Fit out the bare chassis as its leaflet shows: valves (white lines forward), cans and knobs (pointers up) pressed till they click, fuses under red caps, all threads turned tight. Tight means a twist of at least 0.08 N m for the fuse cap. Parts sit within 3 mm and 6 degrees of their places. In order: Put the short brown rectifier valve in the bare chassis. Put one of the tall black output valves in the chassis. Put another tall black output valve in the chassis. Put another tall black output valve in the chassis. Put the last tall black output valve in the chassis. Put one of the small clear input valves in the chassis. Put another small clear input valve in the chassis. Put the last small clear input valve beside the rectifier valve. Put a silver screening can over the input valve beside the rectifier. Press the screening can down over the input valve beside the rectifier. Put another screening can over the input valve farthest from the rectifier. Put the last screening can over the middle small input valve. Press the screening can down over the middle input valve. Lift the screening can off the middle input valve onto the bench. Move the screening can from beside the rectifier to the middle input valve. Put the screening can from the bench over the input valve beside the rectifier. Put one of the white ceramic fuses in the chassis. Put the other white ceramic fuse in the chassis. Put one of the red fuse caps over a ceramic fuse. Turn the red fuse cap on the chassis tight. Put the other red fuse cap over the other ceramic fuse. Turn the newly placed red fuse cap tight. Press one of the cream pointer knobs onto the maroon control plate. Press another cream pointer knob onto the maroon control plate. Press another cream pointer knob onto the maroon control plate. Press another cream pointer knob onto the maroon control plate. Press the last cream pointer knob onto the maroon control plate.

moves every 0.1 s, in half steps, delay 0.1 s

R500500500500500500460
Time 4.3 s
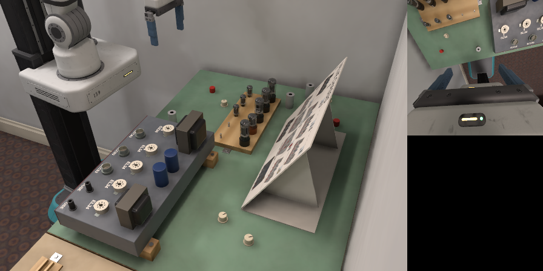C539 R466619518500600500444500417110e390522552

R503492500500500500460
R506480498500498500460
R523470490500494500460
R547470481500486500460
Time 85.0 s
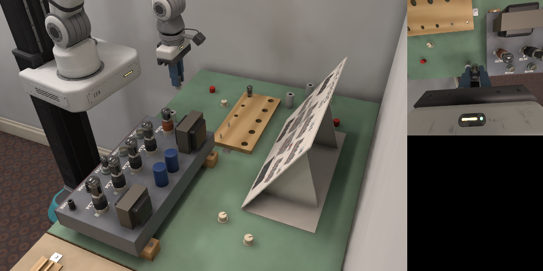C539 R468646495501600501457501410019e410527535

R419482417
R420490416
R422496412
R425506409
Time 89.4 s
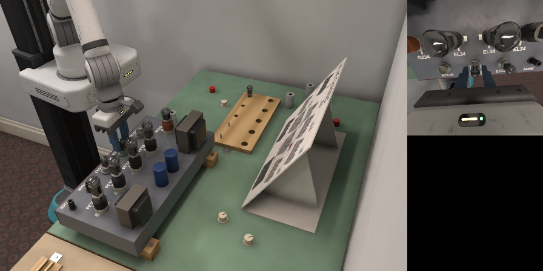C539 R435668455501600500457500410031e407538506

hold
R500486500
R500466500
R503440503
R509424511500500500504
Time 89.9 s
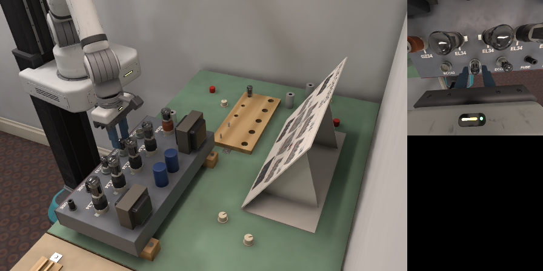C539 R435662455501600500457500410031e405535511

R530426529
R551440551
R570460569
R578476578
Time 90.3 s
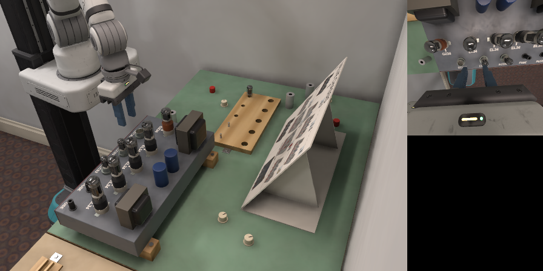C539 R444649465500600499457500410035e404530522

R581490583
R581498583
R584502583
R584504583
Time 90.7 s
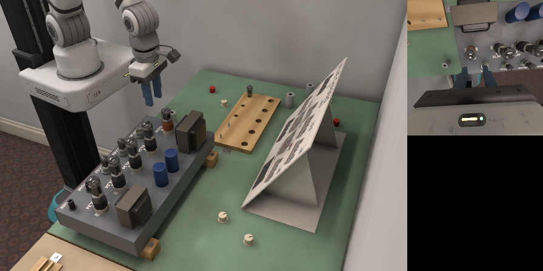C539 R461648482500600499457499410035e409529530

R584508583
R583512582
R585514580
R585514580
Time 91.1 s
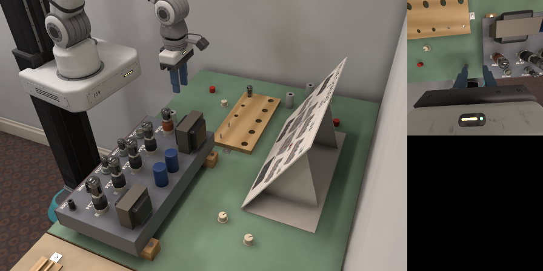C539 R478650499500600499457499410035e418530534

R585516580
R583518582
R583520582
R585520580
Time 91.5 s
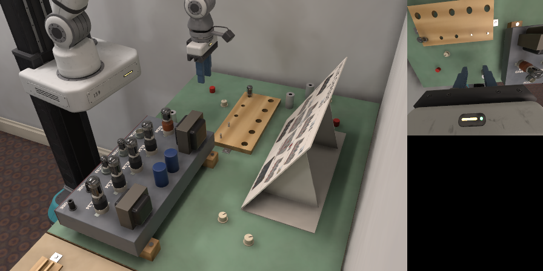C539 R496653516500600499457499410035e429535539

R583522579502500499500
R583524579
R582528577
R582534577
